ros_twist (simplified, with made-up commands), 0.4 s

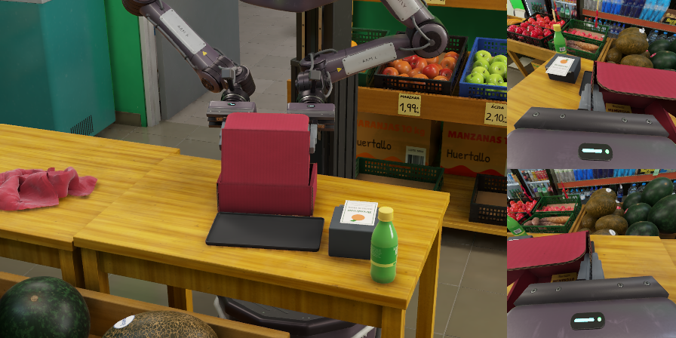R 451 159 146, 77 50 -40, 54 -84 -1, 2. L 339 316 146, 73 56 -39, 61 -79 1, 2. Camera 1700 1429 909, -66 -62 -42, -68 73 -2

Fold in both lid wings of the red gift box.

right_twist: {linear: {x: -0.037, y: -0.026, z: -0.051}, angular: {x: 0.47, y: -0.63, z: -0.01}}
right_gripper: {position: 0.000}
left_twist: {linear: {x: -0.035, y: -0.026, z: -0.052}, angular: {x: 0.44, y: -0.64, z: 0.01}}
left_gripper: {position: 0.000}
